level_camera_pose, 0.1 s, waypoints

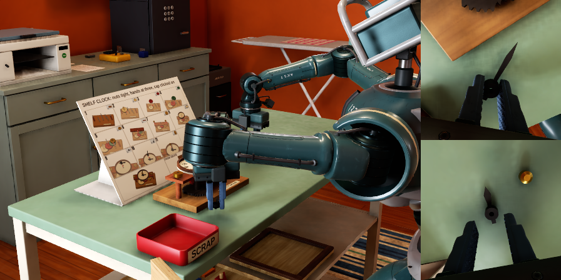R 124 554 1668, 0 100 0, 80 0 -60, 33. L 12 571 1268, 0 100 0, 99 0 15, 17. Base. Camera 604, 0 30 95, 100 0 0
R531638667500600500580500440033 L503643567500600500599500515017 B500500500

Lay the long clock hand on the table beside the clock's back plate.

R531638667500600500581500441033 L503648567500600500599500516010 B499500500
